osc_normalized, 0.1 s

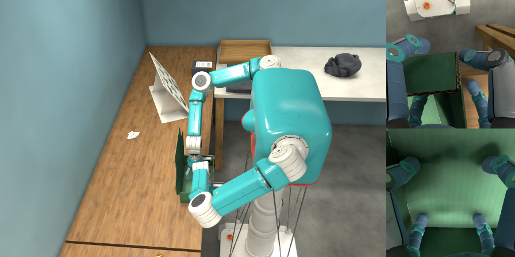R 368 -69 836, -3 -1 -100, 68 73 -3, 90, tips 0 -51 123, 52 0 123, 0 52 123, -52 0 123. L 291 95 846, -17 -1 -98, -60 79 10, 52, tips 0 22 123, 38 0 123, 0 -44 123, -38 0 123. Base. Camera 249 984 2102, 9 -74 -67, -100 -8 -4

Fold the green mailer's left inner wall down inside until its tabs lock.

[0.000, 0.000, 0.000, 0.000, 0.000, 0.000, -0.47, 0.000, 0.000, 0.000, 0.000, 0.000, 0.000, 0.000, 0.000, 0.000, 0.000, 0.000, 0.000, -0.007, 0.004, -0.001, -0.015, -0.005, 0.006, 0.26, 0.000, -0.009, 0.000, 0.000, 0.000, 0.000, 0.000, 0.000, 0.000, 0.000, 0.000, 0.000, 0.000, 0.000, 0.000]
